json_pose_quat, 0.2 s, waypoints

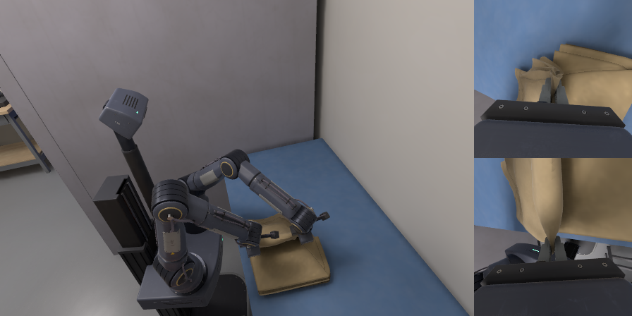R 320 -62 122, -9 45 -89, 16 -87 -46, 7. L 528 -24 121, 5 44 -89, 19 -88 -43, 7. Base. Camera 407 -741 1049, -10 81 -58, 99 1 -14
{"right": {"position": [0.320, -0.062, 0.122], "rotation": [0.237, -0.967, -0.087, 0.024], "gripper": 0.007}, "left": {"position": [0.528, -0.024, 0.121], "rotation": [0.225, -0.969, -0.087, -0.045], "gripper": 0.007}, "base": [0.000, 0.000, 0.000]}

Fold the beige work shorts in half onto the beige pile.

{"right": {"position": [0.323, -0.083, 0.115], "rotation": [0.240, -0.967, -0.087, 0.021], "gripper": 0.006}, "left": {"position": [0.531, -0.045, 0.115], "rotation": [0.224, -0.970, -0.087, -0.045], "gripper": 0.005}}
